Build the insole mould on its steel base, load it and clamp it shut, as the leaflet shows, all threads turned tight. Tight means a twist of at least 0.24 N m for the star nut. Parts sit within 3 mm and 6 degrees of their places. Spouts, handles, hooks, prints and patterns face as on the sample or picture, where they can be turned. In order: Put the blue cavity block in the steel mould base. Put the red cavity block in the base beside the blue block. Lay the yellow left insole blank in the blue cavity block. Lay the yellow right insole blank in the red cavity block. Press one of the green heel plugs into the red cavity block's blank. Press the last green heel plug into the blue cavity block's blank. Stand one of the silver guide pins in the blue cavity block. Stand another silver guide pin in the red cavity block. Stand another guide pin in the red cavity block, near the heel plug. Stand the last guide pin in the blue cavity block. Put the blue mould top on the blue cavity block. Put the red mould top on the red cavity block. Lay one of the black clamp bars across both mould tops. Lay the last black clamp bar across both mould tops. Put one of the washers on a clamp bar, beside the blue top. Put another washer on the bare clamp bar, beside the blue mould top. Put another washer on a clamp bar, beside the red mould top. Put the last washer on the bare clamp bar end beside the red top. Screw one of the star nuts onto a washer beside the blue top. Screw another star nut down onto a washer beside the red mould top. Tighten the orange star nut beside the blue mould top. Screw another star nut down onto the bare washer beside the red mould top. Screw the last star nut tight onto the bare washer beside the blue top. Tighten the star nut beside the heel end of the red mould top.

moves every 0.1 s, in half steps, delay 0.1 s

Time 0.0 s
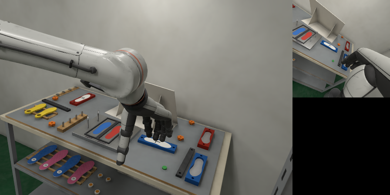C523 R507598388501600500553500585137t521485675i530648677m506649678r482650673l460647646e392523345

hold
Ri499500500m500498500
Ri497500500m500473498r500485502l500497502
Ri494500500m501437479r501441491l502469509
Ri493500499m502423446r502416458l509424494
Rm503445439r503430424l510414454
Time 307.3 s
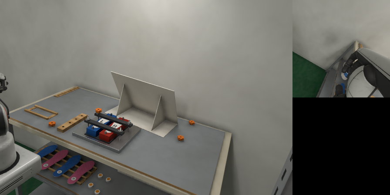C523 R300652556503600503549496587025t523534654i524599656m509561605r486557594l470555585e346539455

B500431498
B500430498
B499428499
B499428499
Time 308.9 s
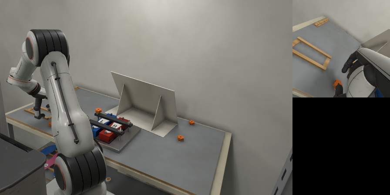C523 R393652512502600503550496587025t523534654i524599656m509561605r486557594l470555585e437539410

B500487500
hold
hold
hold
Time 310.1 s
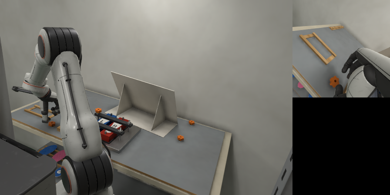C523 R395656512502600503512496599025t523534654i524599656m509561605r486557594l470555585e447536407

R501516502501474502500
R502522500501484502500
R502514499
R502504499
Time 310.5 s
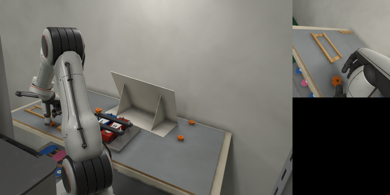C523 R395660513501600504498496600025t523534654i524599656m509561605r486557594l470555585e448536408

hold
hold
hold
R500502500
R500504500
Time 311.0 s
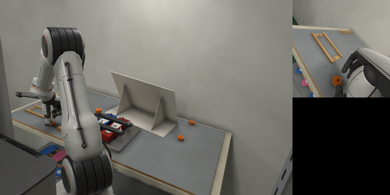C523 R395660513501600504498496600025t523534654i524599656m509561605r486557594l470555585e447536408

R502508500500498500500
R502508499
R502510499
R500510498
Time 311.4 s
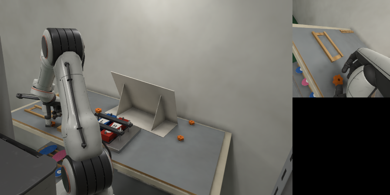C523 R395662513501600504497496600025t523534654i524599656m509561605r486557594l470555585e447537409

R500510498
R500510498
R500510498
R502510499
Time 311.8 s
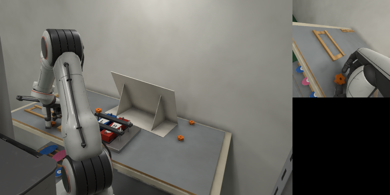C523 R395665513501600504497496600025t523534654i524599656m509561605r486557594l470555585e446538411

R502508499
R502506499
hold
R500500498
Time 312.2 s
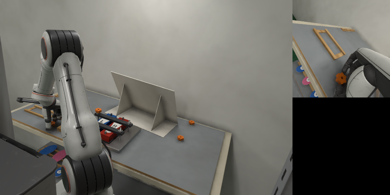C523 R395667513501600504497496600025t523534654i524599656m509561605r486557594l470555585e446538411

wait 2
Rt501506500i501495500
Rt501512500i501490500
Rt500502500i500499500
Rt500502499i500499499m500500497r500500498l500501498
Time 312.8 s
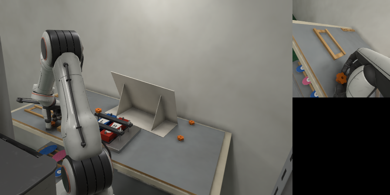C523 R395667513501600504497496600016t524541655i524594657m509561605r486557594l470555585e446538411

Rt500504498i500496497m500499495r500500496l501500496
Rt501507498i501494498r500500496l501501496
Rt501506498i501494498m500500495r500500496l501501496
Rt501506498m500500495r500500496l501501496
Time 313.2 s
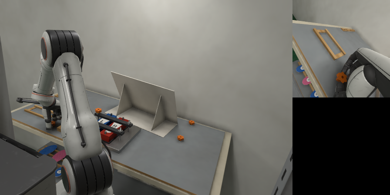C523 R395667513501600504497496600014t524542654i524593655m509561601r486557590l470556581e446538411

Ri501494498r500500496
Rm500500496r500501496l500501497
Rm500500496r499501496l500501497
R502484499
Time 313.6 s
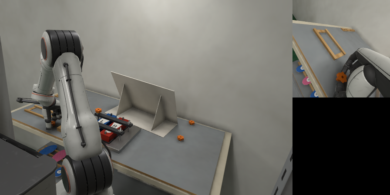C523 R395667513501600504497496600014t525542654i524593655m509561595r486558585l470557577e446538411

R504458499m500501497r499501496l500501497
R513430499500498500500
R525408500500494500500m500502498r500502498l500501498
R546404498500492502500
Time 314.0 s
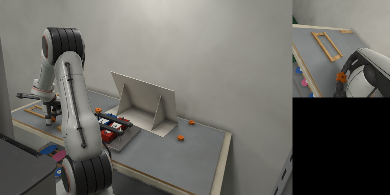C523 R397656513501600504496496600015t525542654i524593655m509562591r486558581l469559573e451533405

R568416498500490502500m500502498r500502499l500501499
R589438496498490500500
R601458497498490500500
R609474499500490500500
